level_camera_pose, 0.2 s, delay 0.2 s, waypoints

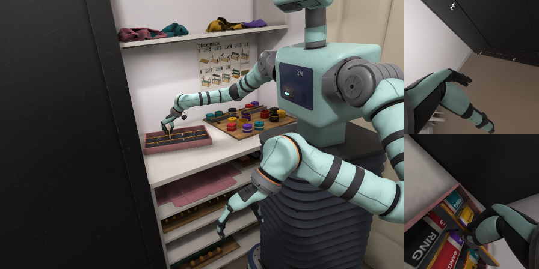R -231 516 1250, -3 98 17, -100 -2 -7, 0, tips 13 30 105, 17 42 105, 3 44 105. L 53 428 439, 0 100 0, 97 0 24, 81, tips 13 10 103, 18 -89 104, 3 -90 105. Base. Camera 590, -4 40 92, 100 9 0
R442629563497598517400498493000t500500500i500500500m500500500 L513607360500600500597500524081t500500500i500500500m500500500 B500500500

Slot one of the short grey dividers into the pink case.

R442632563497599517400498491000t503514496i500494497m500497498 B500500501
